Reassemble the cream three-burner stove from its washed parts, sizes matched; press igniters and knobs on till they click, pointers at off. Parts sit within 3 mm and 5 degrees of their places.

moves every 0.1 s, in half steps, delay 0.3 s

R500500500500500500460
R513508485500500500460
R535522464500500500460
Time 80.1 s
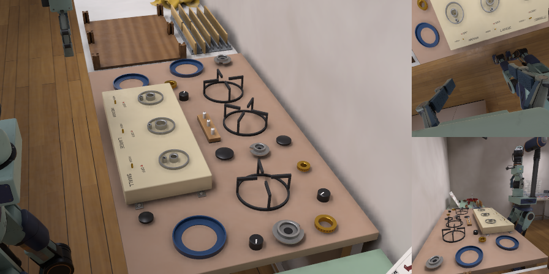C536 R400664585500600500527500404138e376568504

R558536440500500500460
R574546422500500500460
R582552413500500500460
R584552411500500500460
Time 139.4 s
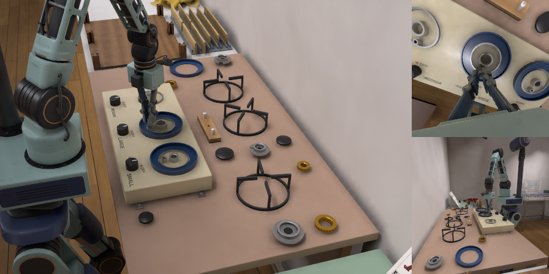C536 R458719571500600500583500444010e436576526

R500516500
hold
hold
R500506500
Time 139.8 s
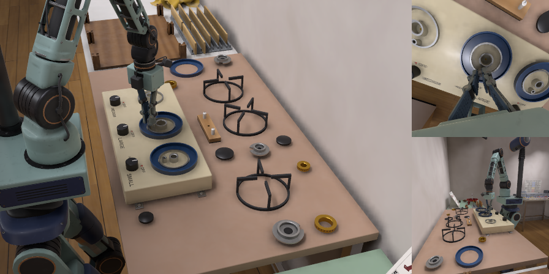C536 R458720571501600500583500444010e436576526

R500498500
R500496500
hold
hold
R500498500500500500513
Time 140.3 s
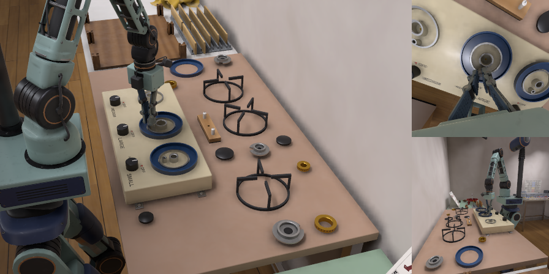C536 R458720571500600500583500444010e436576526

hold
R500500500
hold
hold
hold
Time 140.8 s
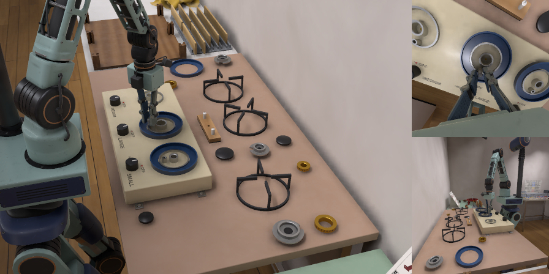C536 R458719571500600500583500444022e436576526

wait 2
R503474500499502502504
R507450501499506502500
R516446500499506502500
R524456503496506502500
R536470508495508503500
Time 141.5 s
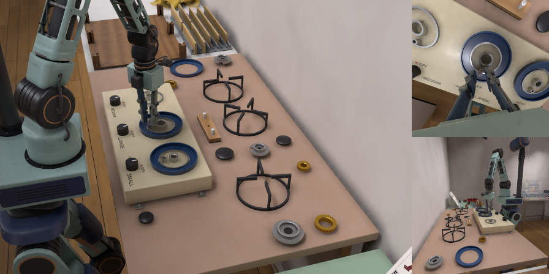C536 R459718571500600499583500444023e436576525

R546480508496508505500
R559494509496510505500
R571506510495514503500
R584522513495516503500
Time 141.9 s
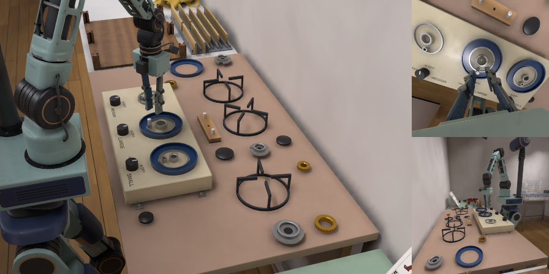C536 R464708572499600497580499440027e434574521

R595534517495518506500
R602544518493520508500
R607552517495520506500
R599556515496518505500
